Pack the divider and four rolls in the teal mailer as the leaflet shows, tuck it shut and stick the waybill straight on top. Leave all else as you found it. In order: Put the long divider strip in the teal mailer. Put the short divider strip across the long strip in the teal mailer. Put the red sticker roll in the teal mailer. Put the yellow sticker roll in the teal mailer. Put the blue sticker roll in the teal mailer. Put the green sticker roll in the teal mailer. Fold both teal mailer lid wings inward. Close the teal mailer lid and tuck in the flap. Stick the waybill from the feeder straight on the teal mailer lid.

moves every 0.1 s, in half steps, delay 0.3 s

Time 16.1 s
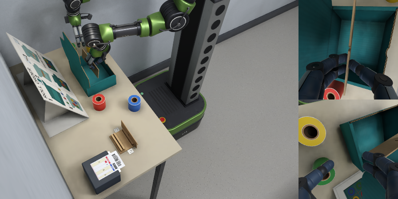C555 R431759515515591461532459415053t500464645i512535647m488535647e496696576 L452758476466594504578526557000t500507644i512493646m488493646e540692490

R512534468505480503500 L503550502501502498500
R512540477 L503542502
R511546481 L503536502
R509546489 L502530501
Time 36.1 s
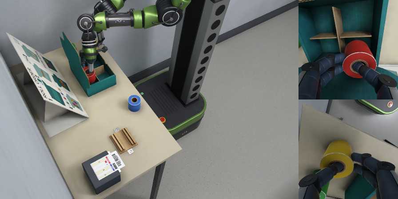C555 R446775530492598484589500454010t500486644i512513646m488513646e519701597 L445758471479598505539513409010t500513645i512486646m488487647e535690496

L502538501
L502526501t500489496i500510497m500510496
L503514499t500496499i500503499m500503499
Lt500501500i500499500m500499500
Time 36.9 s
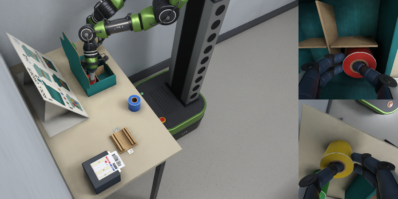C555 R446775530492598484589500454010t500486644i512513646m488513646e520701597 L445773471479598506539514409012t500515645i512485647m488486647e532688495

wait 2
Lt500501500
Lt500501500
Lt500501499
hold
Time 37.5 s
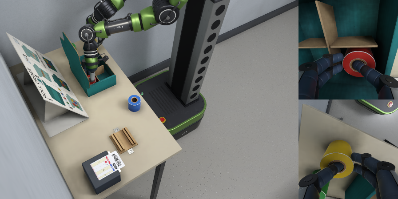C555 R446775530492598484589500454010t500486644i512513646m488513646e519701597 L445773471479598506539513409017t500517645i512482647m488483647e532688495

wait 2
L501496503
L501492505
R503492499 L500482507
R501482498t500513495i500487495m500487495 L500470507502498501500t500501501m500499500
R495460492500504500500 L508454498503484502500
R487440483500508500500 L521446485505464503500t500501501i500499500
R474418458498514499500 L539448465511430504500t500501501
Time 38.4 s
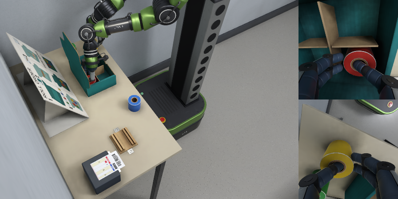C555 R446775530492598484589500454010t500486644i512513646m488513646e520701597 L445772471479598505539513409018t500518644i512482647m488483647e532688496

R463408433499520497500 L554456449516402508500
R462408405498522496500 L569472439522378511500
R465416383496522495500 L577486434523368512500
R477432367495520492500 L584500434526362511500
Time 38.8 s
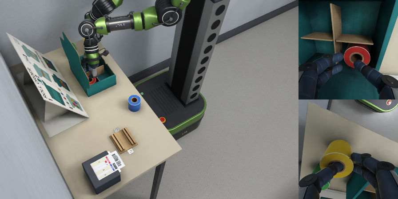C555 R444769529491598484588500452010t500486645i512513646m488513646e518701595 L447766471477597505549516414020t500519645i512482647m488482647e535690495

R488448357493518491500 L588508436526360511500
R497472358493522491500 L593514439525360508500
R501492370493524491500 L596518441527358505500
R500506400493524491500 L601518444529358501500
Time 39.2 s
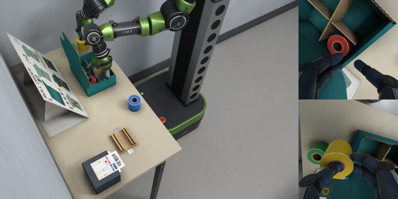C555 R438754511492598484581497441010t500486645i512513646m488513646e507699580 L458761460469595497592529473021t500519646i512482647m488482647e542693491

R497512431494522494500 L605516446531358500500
R498508464 L607510450533360496500
R499504486498508499500 L609504451535362493500
L610494452537364492500
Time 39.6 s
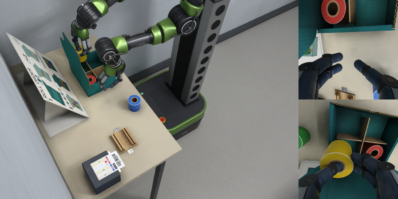C555 R437752489494598481573491432010t500486645i512513646m488513646e498693562 L473764450471595487581531550021t500519646i512482647m488482647e551696488

L608488453537372492500
L589484460532394494500
L568484468524422496500
L541488483514452497500
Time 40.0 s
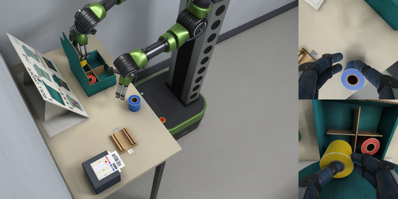C555 R437753485495598480568489427010t500486645i512513646m488513646e496690558 L491766441484598488522515596021t500519646i512482647m488482647e561698487

hold
L507496500
hold
L502498501
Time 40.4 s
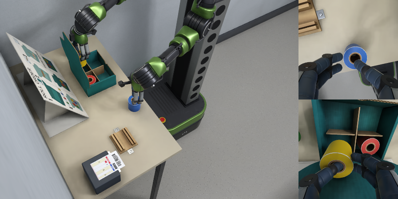C555 R437753485495598480568489427010t500486645i512513646m488513646e496690557 L503763435491600497473500596021t500519646i512482647m488482647e567699488

hold
hold
R501506503
R501516503499500502500
R501536505
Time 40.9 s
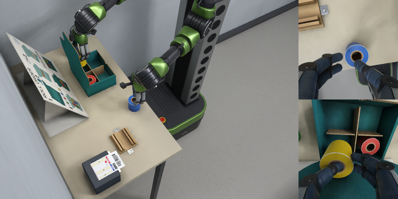C555 R437753485495598480568489427010t500486645i512513646m488513646e496690557 L504763435491600498469500595021t500519646i512482647m488482647e567699488

R501554505 L501500503
R502568504 L501508503
R501572503 L499520502
R501566503 L499534502
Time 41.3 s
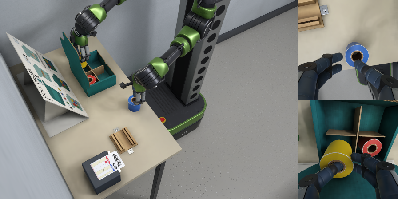C555 R437757485494598480568489427010t500486645i512513646m488513646e496690557 L504763435491600497469500595021t500519646i512482647m488482647e567699488

R501554503 L499546502
R501538503 L499548502
R502524504t500511496i500491496m500491496 L501544503498502499500t500495500i500505500m500505500
R502514504t500504499i500497499m500497499 L501534503t500494500m500506500
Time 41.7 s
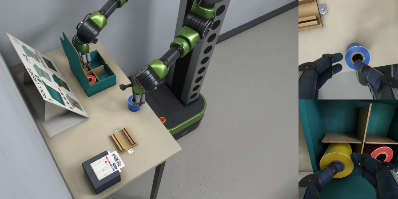C555 R437768485494598480568489427010t500486645i512513646m488513646e495689556 L504767435491600498469500595021t500519646i512482647m488482647e567699487

Rt500499500i500501500m500501500 L501524503t500494500i500506500
Rt500498500i500502500m500502500 L501512503500500500500t500501500i500506500
Rt500497500i500503500m500503500 Lt500498499i500501499m500502499
Lt500492497i500505498m500506498
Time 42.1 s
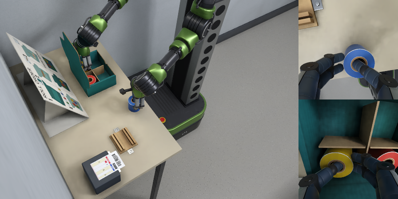C555 R437773485494598480568489427012t500485645i512513646m488514646e494688554 L503774435492600497469500595013t500516646i512485647m488485647e566699486

Rt500499500 Lt500485494i500508496m500510496
Lt500482492i500512495m500513495
hold
hold
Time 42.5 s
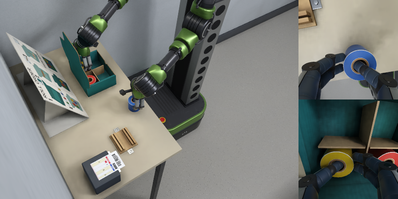C555 R437773485494598480568489427017t500483645i512516646m488517647e494688554 L503775435492600497469500595011t500515646i512487647m488486647e565698486

Li500512495
R502498501 Lm500514494
R503494499t500499500
R505488499t500499499 L499494502
R507478497 L501488503
